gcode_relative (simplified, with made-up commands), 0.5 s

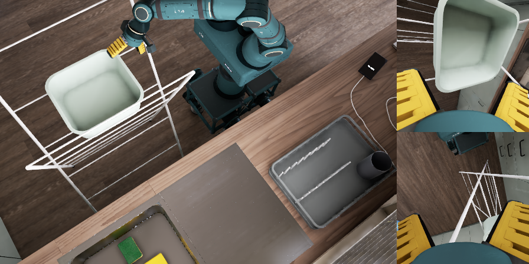R 344 -152 1306, 0 0 -100, 22 97 0, 87. L 599 -26 1248, 53 0 -85, 85 1 53, 87. Camera 848 703 2365, -25 -28 -93, -82 57 5

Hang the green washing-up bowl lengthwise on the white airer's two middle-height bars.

M2
